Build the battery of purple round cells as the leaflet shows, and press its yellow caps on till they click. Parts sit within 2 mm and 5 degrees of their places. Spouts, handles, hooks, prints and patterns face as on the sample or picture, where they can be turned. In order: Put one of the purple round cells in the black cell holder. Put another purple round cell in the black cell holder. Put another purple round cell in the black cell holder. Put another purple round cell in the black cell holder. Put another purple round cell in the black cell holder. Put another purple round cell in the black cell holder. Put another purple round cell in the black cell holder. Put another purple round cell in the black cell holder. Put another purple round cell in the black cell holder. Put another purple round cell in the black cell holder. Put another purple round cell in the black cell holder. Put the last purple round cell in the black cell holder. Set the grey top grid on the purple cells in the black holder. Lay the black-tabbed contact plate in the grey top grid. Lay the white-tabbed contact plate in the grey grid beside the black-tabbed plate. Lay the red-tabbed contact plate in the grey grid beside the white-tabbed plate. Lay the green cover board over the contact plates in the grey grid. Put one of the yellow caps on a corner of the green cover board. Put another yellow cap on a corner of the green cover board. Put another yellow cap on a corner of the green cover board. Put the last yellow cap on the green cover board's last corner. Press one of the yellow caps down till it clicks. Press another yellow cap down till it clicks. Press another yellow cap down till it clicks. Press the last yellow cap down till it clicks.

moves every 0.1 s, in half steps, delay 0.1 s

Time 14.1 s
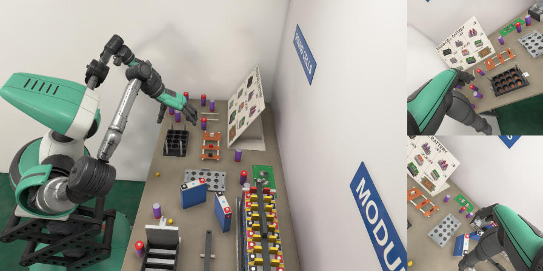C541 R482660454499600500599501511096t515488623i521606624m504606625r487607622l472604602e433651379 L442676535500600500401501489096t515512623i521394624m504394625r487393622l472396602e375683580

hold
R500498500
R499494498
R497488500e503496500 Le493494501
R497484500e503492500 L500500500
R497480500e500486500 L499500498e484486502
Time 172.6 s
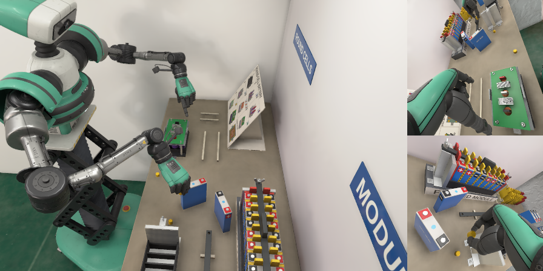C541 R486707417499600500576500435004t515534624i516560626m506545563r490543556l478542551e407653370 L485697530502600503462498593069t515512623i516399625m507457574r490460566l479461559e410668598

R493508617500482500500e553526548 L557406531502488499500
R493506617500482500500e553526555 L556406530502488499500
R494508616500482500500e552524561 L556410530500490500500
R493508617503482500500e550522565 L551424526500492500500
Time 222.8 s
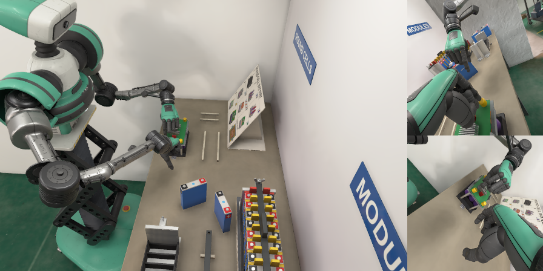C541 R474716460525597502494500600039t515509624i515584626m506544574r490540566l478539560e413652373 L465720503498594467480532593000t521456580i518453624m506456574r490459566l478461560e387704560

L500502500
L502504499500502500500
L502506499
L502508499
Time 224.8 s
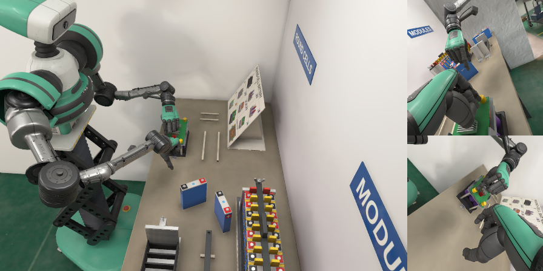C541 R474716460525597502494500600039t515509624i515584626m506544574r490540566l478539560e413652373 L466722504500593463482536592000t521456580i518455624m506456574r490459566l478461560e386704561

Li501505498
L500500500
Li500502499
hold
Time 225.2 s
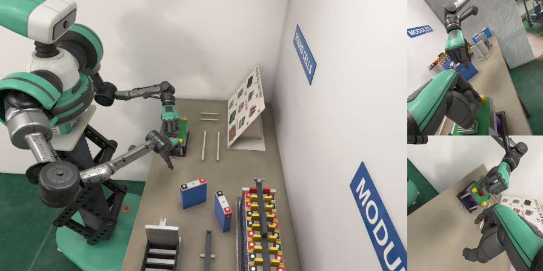C541 R474716460525597502494500600039t515509624i515584626m506544574r490540566l478539560e413652373 L466721504499593464482535592000t521457581i518457623m506456574r490459566l478461560e386704561

hold
Li499500500
L498500501i499499500
L497492515501496502500
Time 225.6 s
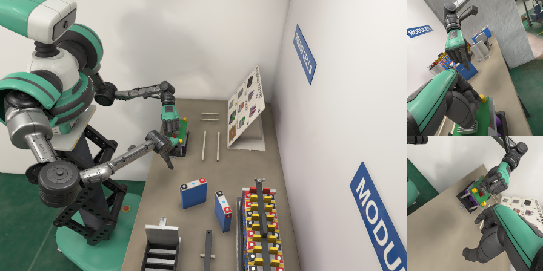C541 R474716460525597502494500600039t515509624i515584626m506544574r490540566l478539560e413652373 L466721504499593464482535592000t521457581i518457623m506456574r490459566l478461560e386704561

L497482535500490500500i499499500
L496476564500480500500i500498501
L494480586500470500500
L493486595500462500500e437494516
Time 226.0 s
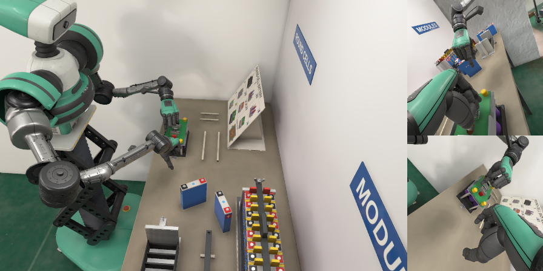C541 R474716460525597502494500600039t515509624i515584626m506544574r490540566l478539560e413652373 L465718513503593465473535590000t521457581i518455623m506456574r490459566l478461560e382703564

L493490592500460500500i499498501e437494506
L495492588500460500500i499498501e439494500
L495494585500460500500e444494496
L494494586500460500500
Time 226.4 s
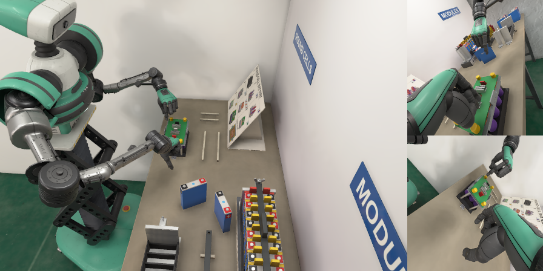C541 R474716460525597502494500600039t515509624i515584626m506544574r490540566l478539560e413652373 L464716532513593466449535578000t521456580i517453624m506456574r490459566l478461560e370702566

L494496586500460500500
L493496592500460500500
L494498596500462500500
R500500500 L495504585500470500500
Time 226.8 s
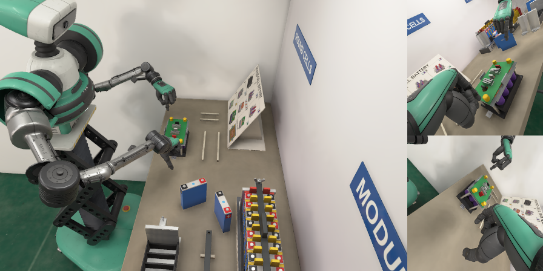C541 R474716460525597502494500600039t515509624i515584626m506544574r490540566l478539560e413652373 L463715550522593471429536561000t521456580i517452624m506456574r490459566l478461560e359701564

L498510562500482500500
L499510534501492502500
L500504513
L500500503
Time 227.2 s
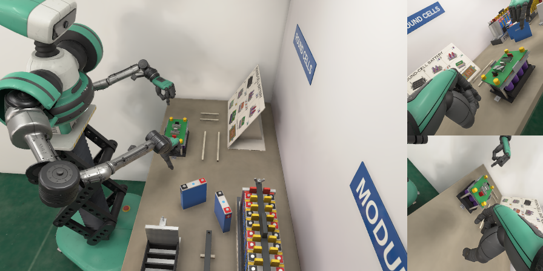C541 R474716460525597502494500600039t515509624i515584626m506544574r490540566l478539560e413652373 L462716562525593473422536552000t521456580i517452624m506456574r490459566l478461560e356700564

hold
hold
L501492484500504500500e505504494
L502484463500508500500
L504484434500520500500
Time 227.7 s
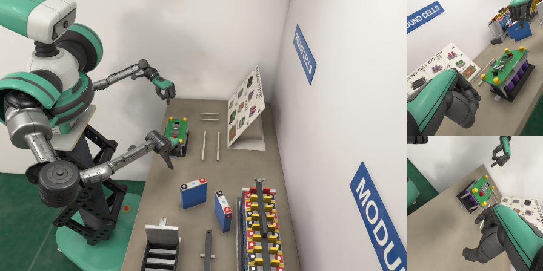C541 R474716460525597502494500600039t515509624i515584626m506544574r490540566l478539560e413652373 L462716561525593474423535553000t521456580i517452624m506456574r490459566l478461560e356700564

L505492409501530502500
L507498401501538502500
L505500402501540502500
L505502409501540502500
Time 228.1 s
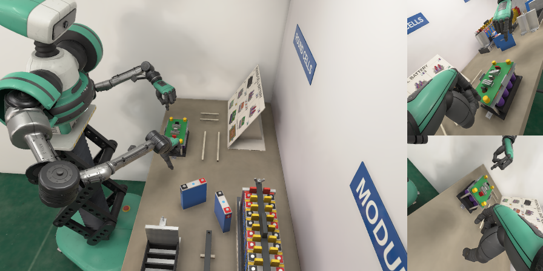C541 R474716460525597502494500600039t515509624i515584626m506544574r490540566l478539560e413652373 L463714545519594470433534566000t521456580i517452624m506456574r490459566l478461560e361701566

L505504412501540502500e556508504
L504506411501540502500e562508498
L504506408501540502500e565508492
L506508404501540502500
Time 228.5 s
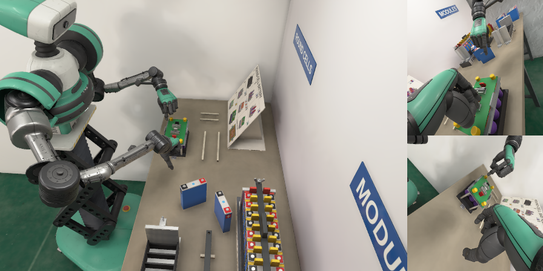C541 R474716460525597502494500600039t515509624i515584626m506544574r490540566l478539560e413652373 L464715526508594468454532583000t521456580i517452624m506456574r490459566l478461560e372702567

L507508401500538500500
L505512415500530500500
L502516435500518500500
L500512464500508500500
